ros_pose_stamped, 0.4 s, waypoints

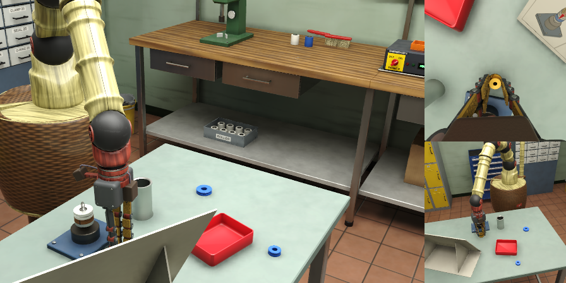R 425 -516 30, 0 -1 -100, -7 -100 1, 28. Camera 789 -1364 704, -17 89 -42, 98 19 2
pose: {position: {x: 0.4245, y: -0.5163, z: 0.0298}, orientation: {x: 0.999, y: -0.037, z: 0.003, w: 0.003}}
gripper: {position: 0.0283}

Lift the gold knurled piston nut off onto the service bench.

pose: {position: {x: 0.4247, y: -0.5158, z: 0.0289}, orientation: {x: 0.999, y: -0.042, z: 0.001, w: 0.002}}
gripper: {position: 0.0424}
